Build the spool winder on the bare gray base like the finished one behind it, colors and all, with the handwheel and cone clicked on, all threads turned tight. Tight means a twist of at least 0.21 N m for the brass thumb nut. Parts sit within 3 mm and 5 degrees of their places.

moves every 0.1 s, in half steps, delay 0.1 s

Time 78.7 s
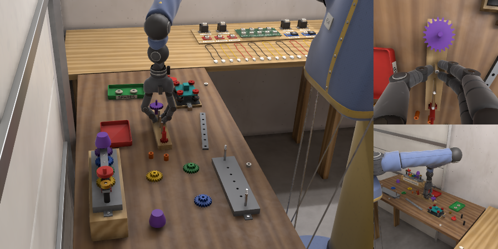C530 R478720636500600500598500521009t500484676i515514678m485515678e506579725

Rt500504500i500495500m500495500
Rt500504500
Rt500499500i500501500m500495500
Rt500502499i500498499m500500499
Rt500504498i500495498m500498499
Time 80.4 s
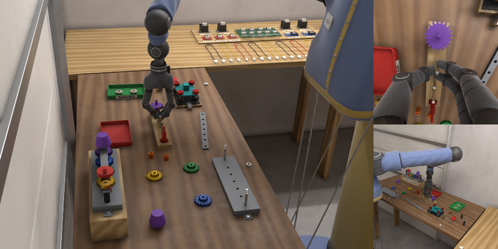C530 R478716636500600500598500521000t500489676i515511678m485506676e507576726

R524426470e503458491
R540438445502500499500e491466468
R560462423e478480445
R566480411503500498500e470492429
R567488409e470498424
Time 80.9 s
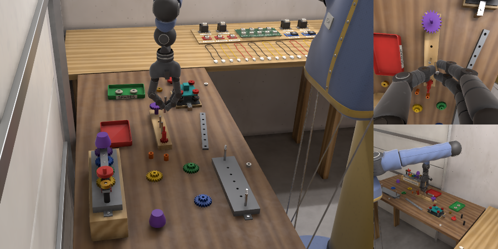C530 R485701628500600501598500521000t500489676i515511678m485506676e505567720

R568492410501500497500e472502420
R569492412501500497500e474502419
R569490412501502497500e476502415
R568490410e479502413
R568492410501500497500i500493497e481504409
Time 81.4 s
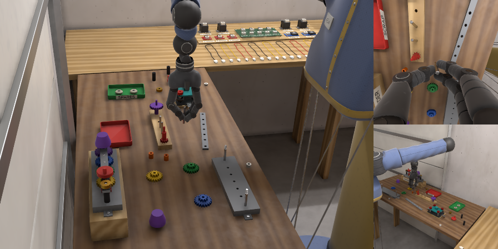C530 R505698601502600503598498520000t500489676i515511678m485506676e497566696

R568490410e485506404
R566490411501500497500e490502404
R566492411501500497500
R568492410
R568492410502500499500
